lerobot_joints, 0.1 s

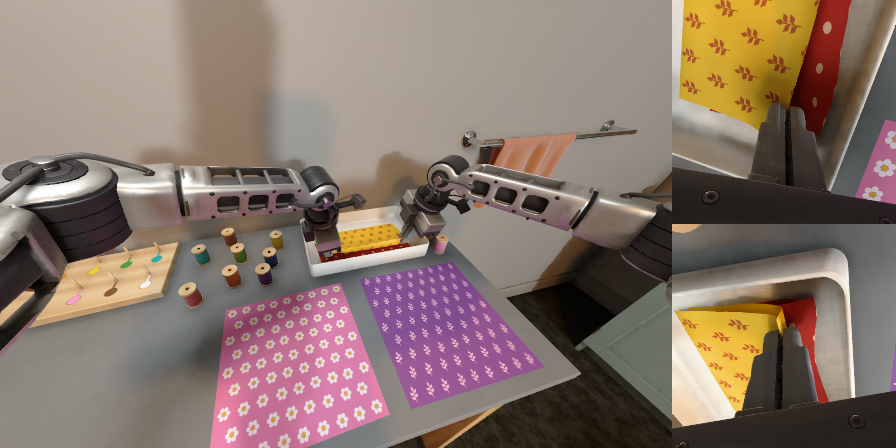R joints 80 49 -84 85 -97 71 -62, 551 -253 41, 23 15 -96, -96 -11 -25, 2. L joints 94 4 -105 73 -95 66 -13, 528 -47 41, 26 -10 -96, -96 -11 -25, 2. Torso joints 337. Base. Camera 126 -12 424, 79 -11 -60, -14 -99 0
{"right_j1.pos": 79.7, "right_j2.pos": 49.3, "right_j3.pos": -84.0, "right_j4.pos": 84.8, "right_j5.pos": -97.2, "right_j6.pos": 71.4, "right_j7.pos": -61.8, "right_grip.pos": 2, "left_j1.pos": 93.6, "left_j2.pos": 4.3, "left_j3.pos": -105.0, "left_j4.pos": 73.2, "left_j5.pos": -95.0, "left_j6.pos": 66.5, "left_j7.pos": -12.7, "left_grip.pos": 2, "t1.pos": 336.7, "forward.pos": 0.0, "left.pos": 0.0, "turn_left.pos": 0.0}

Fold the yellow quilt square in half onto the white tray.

{"right_j1.pos": 79.2, "right_j2.pos": 49.8, "right_j3.pos": -84.1, "right_j4.pos": 85.6, "right_j5.pos": -97.4, "right_j6.pos": 71.0, "right_j7.pos": -61.5, "right_grip.pos": 1, "left_j1.pos": 93.7, "left_j2.pos": 4.0, "left_j3.pos": -106.0, "left_j4.pos": 73.2, "left_j5.pos": -94.2, "left_j6.pos": 65.8, "left_j7.pos": -12.5, "left_grip.pos": 3, "t1.pos": 338.3, "forward.pos": -0.1, "left.pos": 0.0, "turn_left.pos": 0.0}
